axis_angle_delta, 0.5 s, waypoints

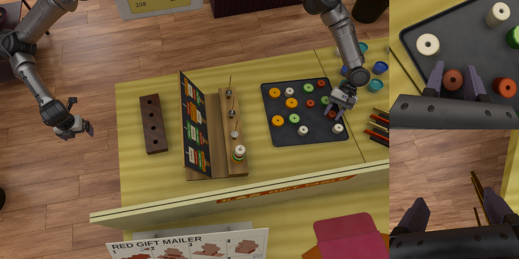R 376 -413 88, 0 0 -100, 0 100 0, 94. L 443 624 29, 50 -45 -74, -67 -74 0, 36. Base. Camera 877 36 1047, -41 1 -91, 15 99 -5

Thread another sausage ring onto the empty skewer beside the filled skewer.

right position: 0.0 0.0 0.0
left position: 0.0 -0.1 2.2; rotation: 0.95 0.22 -0.22 0.2; gripper: 2.9
base: 0.0 0.0 0.0
